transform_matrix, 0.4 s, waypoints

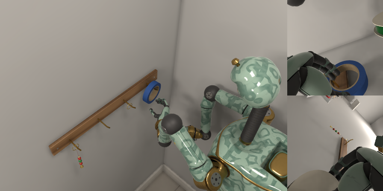R 422 15 1016, 100 7 -2, -6 97 24, 27, tips 14 3 104, 17 43 103, 2 42 101. L 472 26 1136, 95 -14 -27, 2 92 -40, 35, tips 13 -16 105, 17 -63 106, 3 -63 106. Camera -82 675 2167, 46 -48 -75, -72 -70 0
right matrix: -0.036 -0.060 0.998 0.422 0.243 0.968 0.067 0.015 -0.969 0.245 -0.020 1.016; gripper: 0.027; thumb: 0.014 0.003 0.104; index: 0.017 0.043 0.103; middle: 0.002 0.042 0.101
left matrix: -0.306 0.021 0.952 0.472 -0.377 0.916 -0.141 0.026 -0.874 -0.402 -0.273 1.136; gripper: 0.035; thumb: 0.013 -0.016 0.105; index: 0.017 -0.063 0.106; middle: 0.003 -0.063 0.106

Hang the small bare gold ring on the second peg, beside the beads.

right matrix: -0.034 -0.061 0.998 0.421 0.242 0.968 0.068 0.015 -0.970 0.243 -0.018 1.017; gripper: 0.013; thumb: 0.013 0.018 0.104; index: 0.017 0.035 0.100; middle: 0.004 0.036 0.096
left matrix: -0.108 0.125 0.986 0.471 -0.308 0.939 -0.153 0.063 -0.945 -0.320 -0.063 1.172; gripper: 0.080; thumb: 0.013 0.007 0.105; index: 0.017 -0.086 0.106; middle: 0.003 -0.086 0.106
